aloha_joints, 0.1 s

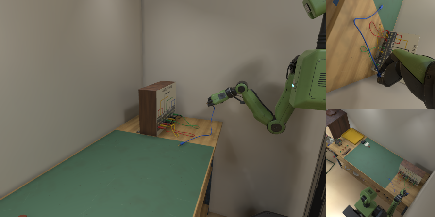R joints 8 5 133 -82 -72, 521 -227 146, 58 -63 -52, 66 74 -16, 0, tips 11 36 124, 16 58 125, 6 44 66, -10 42 58. Torso joints 666. Base. Camera 332 1020 478, 37 -89 -28, -92 -39 1
[0.134, 0.091, 2.322, -1.427, -1.248, 0.00, 0.011, 0.036, 0.124, 0.016, 0.058, 0.125, 0.006, 0.044, 0.066, -0.010, 0.042, 0.058, 0.666, 0.000, 0.000, 0.000]

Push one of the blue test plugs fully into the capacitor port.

[0.138, 0.087, 2.322, -1.431, -1.252, 0.00, 0.013, 0.043, 0.122, 0.017, 0.052, 0.123, 0.007, 0.044, 0.066, -0.010, 0.042, 0.058, 0.666, 0.000, 0.000, -0.018]
